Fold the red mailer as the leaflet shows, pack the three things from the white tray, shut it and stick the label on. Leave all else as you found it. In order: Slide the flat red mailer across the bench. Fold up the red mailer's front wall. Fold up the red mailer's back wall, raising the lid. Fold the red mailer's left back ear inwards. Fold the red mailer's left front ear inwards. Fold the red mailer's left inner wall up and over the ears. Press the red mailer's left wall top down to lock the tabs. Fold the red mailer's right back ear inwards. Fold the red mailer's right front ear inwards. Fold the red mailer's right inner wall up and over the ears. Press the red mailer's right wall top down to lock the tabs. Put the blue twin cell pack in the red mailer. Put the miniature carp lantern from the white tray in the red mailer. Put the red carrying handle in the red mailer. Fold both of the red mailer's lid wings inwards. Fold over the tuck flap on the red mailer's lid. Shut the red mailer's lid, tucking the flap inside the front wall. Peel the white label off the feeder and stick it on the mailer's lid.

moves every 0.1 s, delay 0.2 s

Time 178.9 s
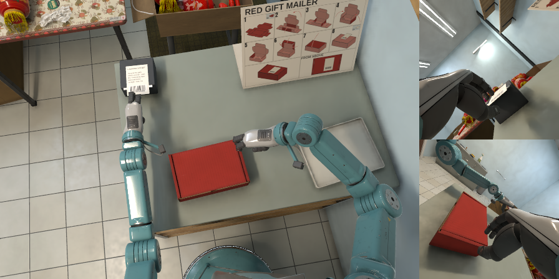C573 R526758321483599503402483512031t515524624i521570625m504570625e608735274 L437768363492571570508570429026t515474624i521433625m504433625e449757241

L500502506501501500500
L499504517
L497505522501500501500
L497503520
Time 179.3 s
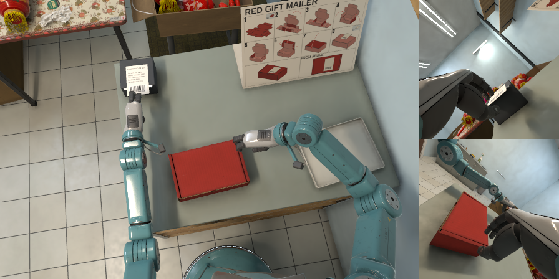C573 R526758321483599502402483512031t515524624i521570625m504570625e608735274 L437768365492571570508571430026t515474624i521433625m504433625e449756242

L499501516500500500500
L499500514
L499500511
hold
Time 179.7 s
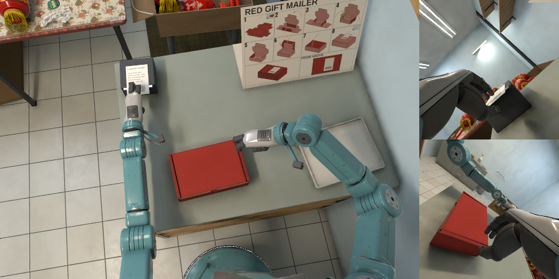C573 R526758321483599502402483512031t515524624i521570625m504570625e608735274 L436769373492570571507571430026t515474624i521433625m504433625e447749250

L499500501
hold
hold
Lt500495500i500504500m500505500
hold
